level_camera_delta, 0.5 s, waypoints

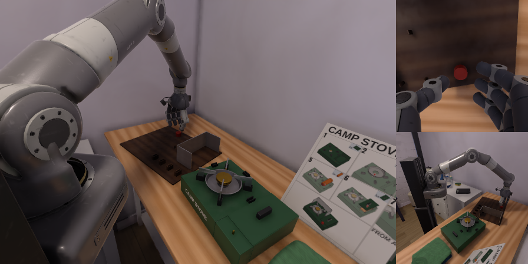R -80 432 916, -3 100 4, -58 -5 81, 43, tips 0 -34 176, 30 32 178, 0 32 178, -30 32 178. Base. Camera 508, 2 46 89, 100 -5 0

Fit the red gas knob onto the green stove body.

R501540500500499500499t500500500i500500501m500500500r500500501 B500500500
